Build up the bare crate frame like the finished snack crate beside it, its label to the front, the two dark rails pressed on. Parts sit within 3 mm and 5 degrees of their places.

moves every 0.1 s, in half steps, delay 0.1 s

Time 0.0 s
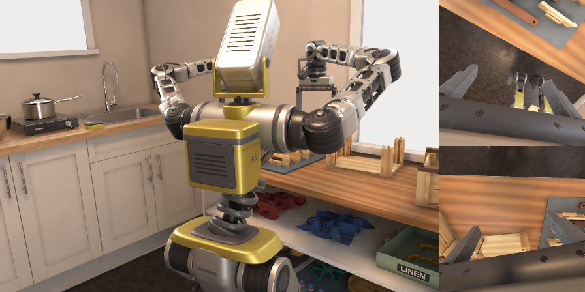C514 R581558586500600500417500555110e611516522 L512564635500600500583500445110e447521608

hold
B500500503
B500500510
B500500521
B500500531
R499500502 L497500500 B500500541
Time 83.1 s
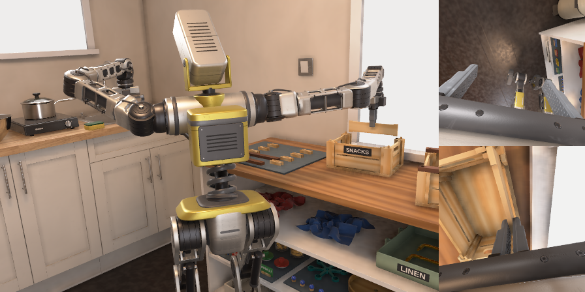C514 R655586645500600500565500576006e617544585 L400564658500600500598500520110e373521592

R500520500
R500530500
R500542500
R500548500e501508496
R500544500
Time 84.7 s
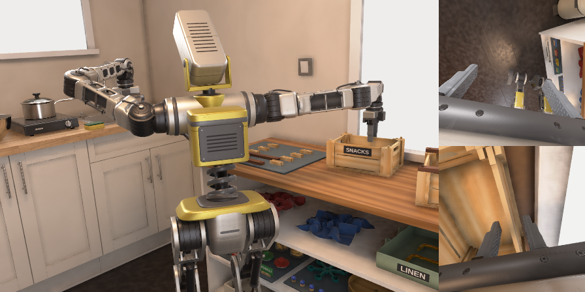C514 R655601645500600500565500576038e617545584 L400564658500600500598500520110e373521592

R494450501
R484434505
R458438513
R426460522500502500500
R404482528e502504491
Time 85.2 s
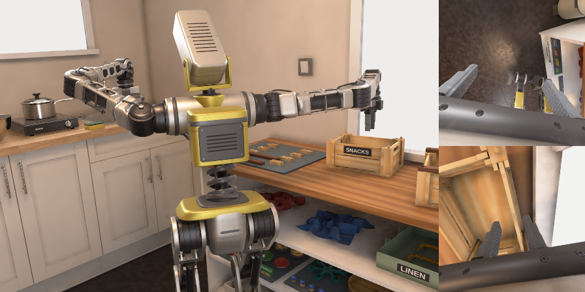C514 R651588646500600500565500576038e617544584 L400564658500600500598500520110e373521592

R395498529500502500500
R394506530
R394512527499504502500
R394516530
R395520529
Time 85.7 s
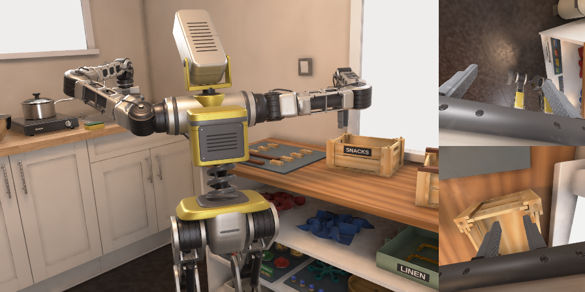C514 R621587654500600500567500574038e617544584 L400564658500600500598500520110e373521592

R395520529502502501500
R397522530
R397524530502504501500
R397526530
R398526528499502502500
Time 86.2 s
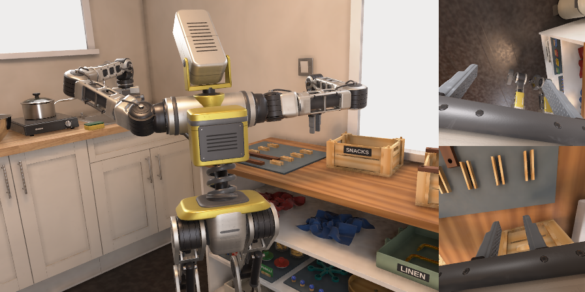C514 R596592661500600500569500573038e616546592 L400564658500600500598500520110e373520592

R398528528499502502500
R400530530
R400532530500502500500
R401534528500502500500
R401534528502502501500e463520572
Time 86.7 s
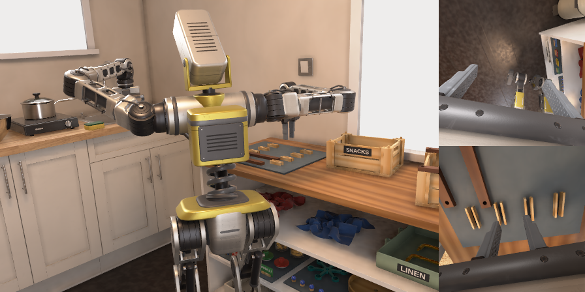C514 R569600669500600500570500571038e611552611 L400564658500600500598500520110e373520592

R408534526502502501500
R419532524
R437532517500502500500
R459528511
R478520506
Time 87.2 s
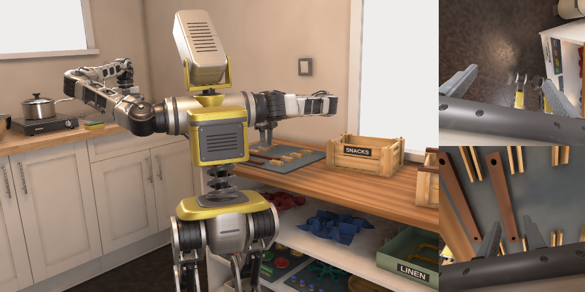C514 R545610676500600500572500570038e599559629 L400564658500600500598500520110e373521592

hold
R497502500
R500500500
hold
R500506500500502500500
R498520499
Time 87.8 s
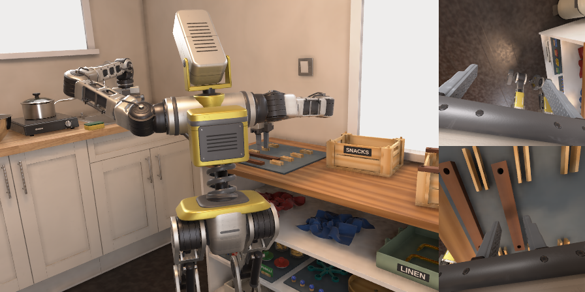C514 R543612676500600500572500570038e599559630 L400564658500600500598500520110e373521592

R498532499
R500538500
R499534502
R500526500
R500516500
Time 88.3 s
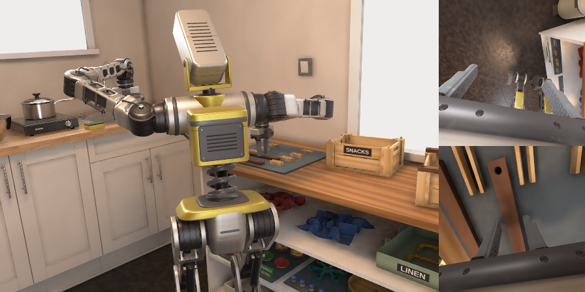C514 R543619676500600500572500569038e598562630 L400564658500600500598500520110e373521592

hold
hold
hold
hold
R500500500500500500462
hold
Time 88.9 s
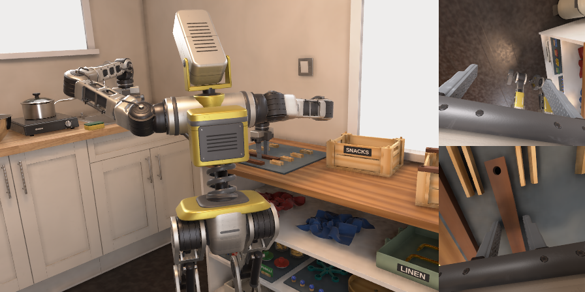C514 R543622676500600500572500569030e598562630 L400564658500600500598500520110e373521592

hold
hold
R500496500
R500480500
R503462500500504500500
R520452493500516500500
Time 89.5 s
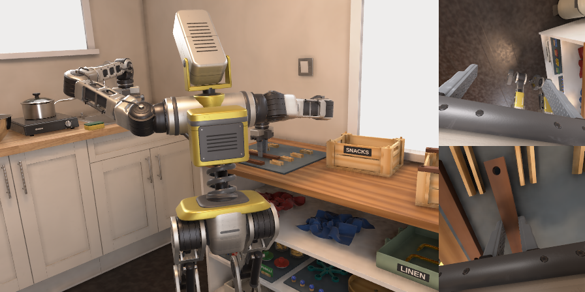C514 R543619676500600500572500569023e598562630 L400564658500600500598500520110e373521592

R541448486500528500500
R559454479500534500500
R567460475498536499500
R569464475498538499500
R569466475500538500500
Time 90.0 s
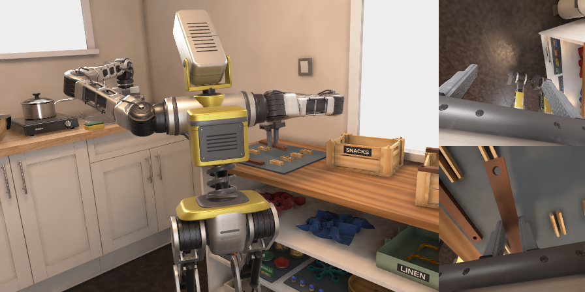C514 R556607671500600500588500547023e605556621 L400564658500600500598500520110e373521592

R571470473500538500500
R572470474500538500500
R572472474500538500500
R572474474500538500500
R572474474498538499500
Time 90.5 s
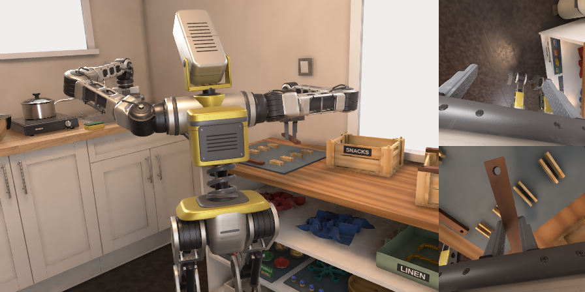C514 R575599664500600501599500513023e613550605 L400564658500600500598500520110e373521592

R573474473498538499500
R573476473500538500500
R573478473500538500500
R573478473500538500500e505492454
R573480473500538500500
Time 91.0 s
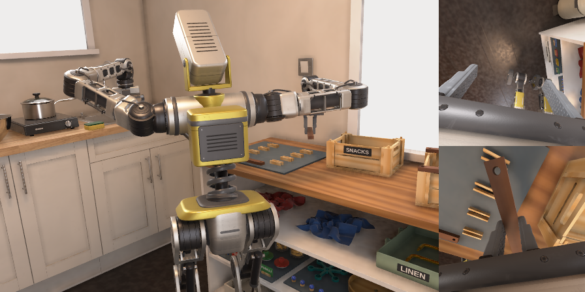C514 R595592657500600500597500477023e616545590 L400564658500600500598500520110e373521592

R575484474500538500500
R576488472498538499500
R573492473498538499500
R568500474500536500500
R552512481500528500500
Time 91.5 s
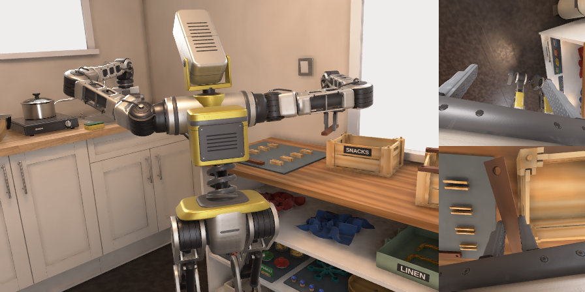C514 R616589649499600500582501442023e616542578 L400564658500600500598500520110e373520592

R531518489501520498500
R512514497
R504504498
hold
hold
hold
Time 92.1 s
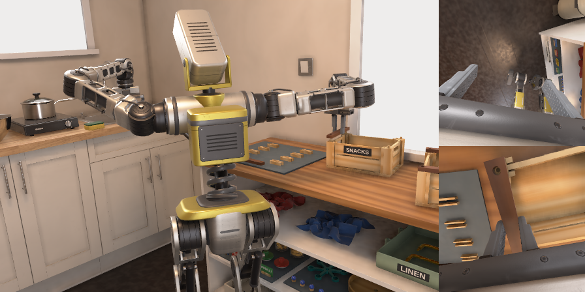C514 R621591648500600501576500435023e616542575 L400564658500600500598500520110e373520592

hold
R499506502
R499512504497500500500
R500514503
R500514500
R498516499
R500518500
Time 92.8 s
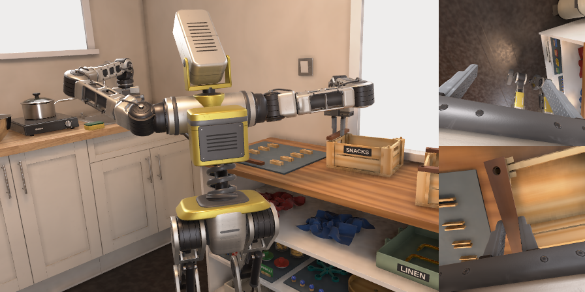C514 R621594648500600500576500435023e616542576 L400564658500600500598500520110e373520592

R500518500
R500524500e500506500
R500524500e500506500
Re500504500
hold
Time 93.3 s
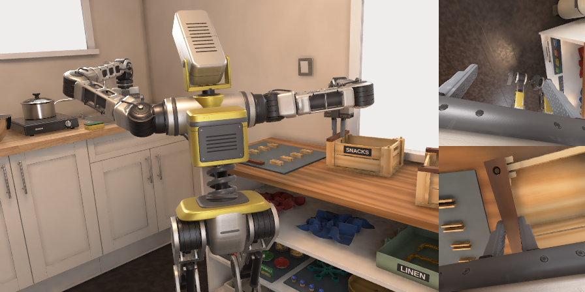C514 R621595648500600500576500435023e616542576 L399565657500600500598500520110e373521592

hold
R499510502
R499498502
R497496500
hold
R498496499500500500500
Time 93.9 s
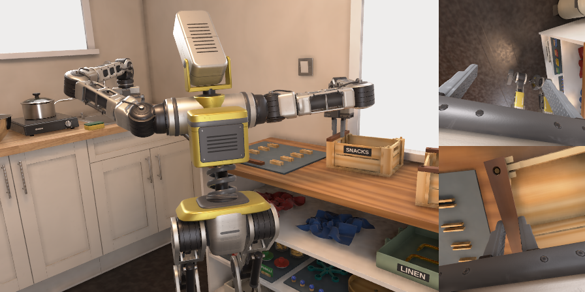C514 R621595648500600500576500435023e616542576 L400564658500600500598500520110e373521592

R500496500
R500496500500500500515
R500498500
hold
R500486500
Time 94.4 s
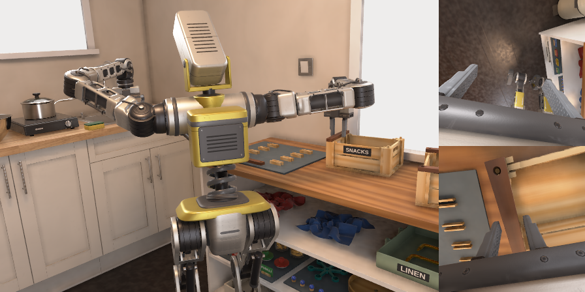C514 R620595648500600500576500435038e616542576 L400564658500600500598500520110e373521592

R494468501500496500500
R468464506500484500500
R437474510498472499500
R416490514498464499500
R410502517499462502500
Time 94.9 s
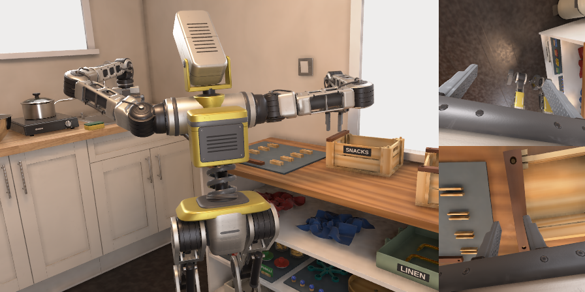C514 R614588649501600500583500444038e616542578 L400564658500600500598500520110e373521592

R408508516499462502500
R408512516499462502500
R410516517500462500500
R410518517502462501500
R410520517502462501500
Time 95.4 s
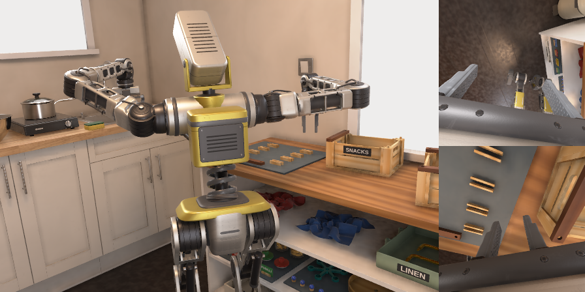C514 R590590654501600500597499476038e616544588 L400564658500600500598500520110e373521592

R411520515499462502500
R411520515499464502500
R411522515500464500500
R411524515500462500500e476520575
R411526515500462500500e472518574
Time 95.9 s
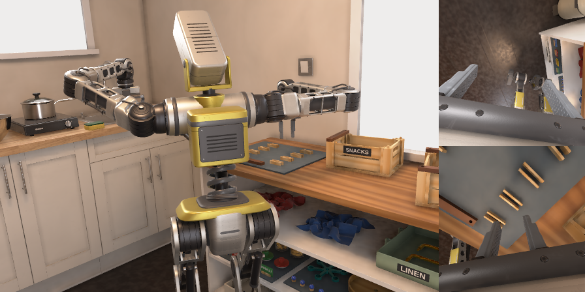C514 R563597658501600500599499514038e612551609 L400564658500600500598500520110e373521592

R412526516502462501500e466518572
R412528516502462501500
R412528516499462502500
R414530515499464502500
R420532512500466500500
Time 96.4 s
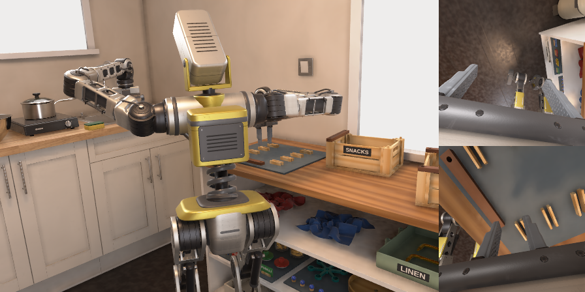C514 R542603662500600500589500545038e603556625 L400564658500600500598500520110e373521592

R429532511500468500500
R450530510500476500500
R468524506502484501500
R486514502502490501500
hold
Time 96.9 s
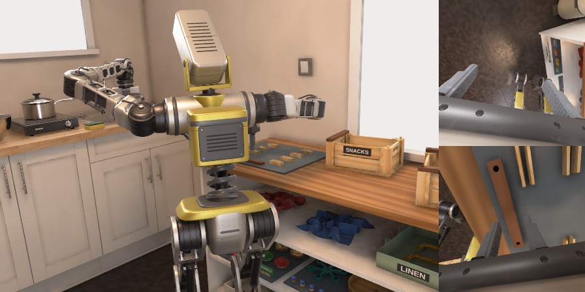C514 R525611665501600500575500566038e591562637 L400564658500600500598500520110e373521592

R500500500
hold
R500502500
R497514500499502502500
R497526500
R497536500
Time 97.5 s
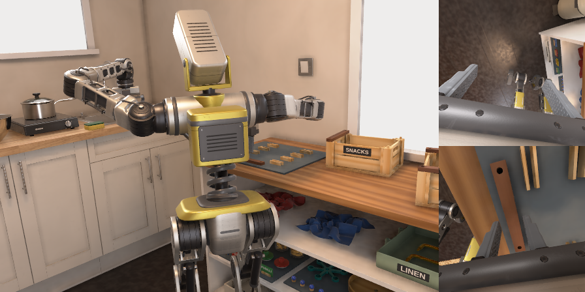C514 R525614665500600499575500567038e591563637 L400564658500600500598500520110e373521592

R500538500
R500532500
R500522500
hold
R500502500
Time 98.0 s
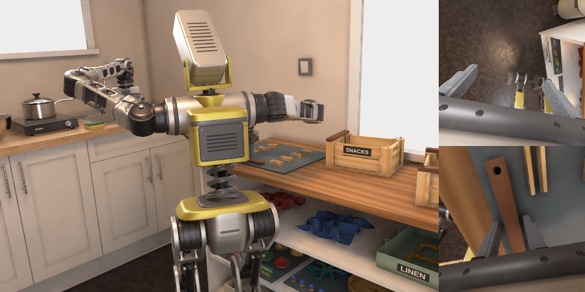C514 R524621665500600499575500566038e591566636 L400564658500600500598500520110e373521592

R500500500
hold
R500500500500500500462
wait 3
R500496500
R500482500
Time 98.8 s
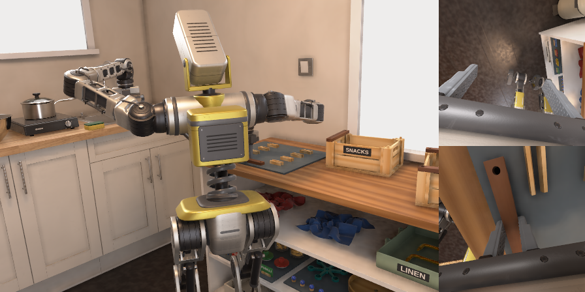C514 R524622665500600499575500566023e591566636 L400564658500600500598500520110e373521592

R504464498500502500500
R526454489500508500500
R552450481500516500500
R573452473500524500500
R585456467500526500500
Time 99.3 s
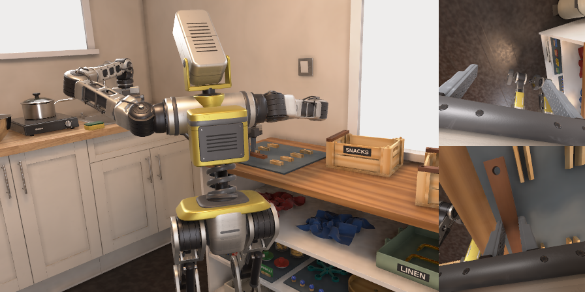C514 R530612663500600500579500562023e595562632 L400564658500600500598500520110e373521592

R593462463500528500500
R596464462498528499500
R595466464498528499500
R595466464498528499500
R596468462500528500500
